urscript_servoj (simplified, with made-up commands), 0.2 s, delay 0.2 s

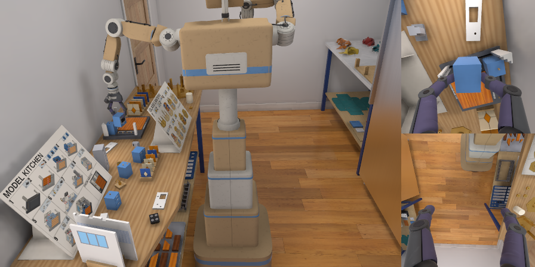R joints 115 10 -101 90 -84 25 79, 390 -120 399, 0 0 -100, 0 100 0, 126, tips 0 -74 146, 0 74 147. L joints -34 112 -65 98 10 10 -4, 58 644 157, 0 0 -100, 26 96 0, 41, tips 0 29 145, 0 -29 146. Torso joints 752. Base. Camera -1609 -23 959, 87 10 -49, 8 -99 -7
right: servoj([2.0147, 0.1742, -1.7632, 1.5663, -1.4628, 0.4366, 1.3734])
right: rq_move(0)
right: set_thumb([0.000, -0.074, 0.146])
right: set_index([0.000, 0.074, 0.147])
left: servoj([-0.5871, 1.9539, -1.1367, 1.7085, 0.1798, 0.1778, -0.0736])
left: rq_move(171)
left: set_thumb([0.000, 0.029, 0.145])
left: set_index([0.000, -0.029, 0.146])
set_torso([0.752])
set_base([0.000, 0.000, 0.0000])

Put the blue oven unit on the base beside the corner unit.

right: servoj([2.0148, 0.1738, -1.7628, 1.5672, -1.4630, 0.4367, 1.3748])
left: servoj([-0.6564, 1.8206, -0.6785, 1.5776, -0.2169, 0.1846, 0.0112])
left: rq_move(201)
left: set_thumb([0.000, 0.006, 0.138])
left: set_index([0.000, 0.004, 0.134])
set_base([0.000, 0.000, 0.0001])
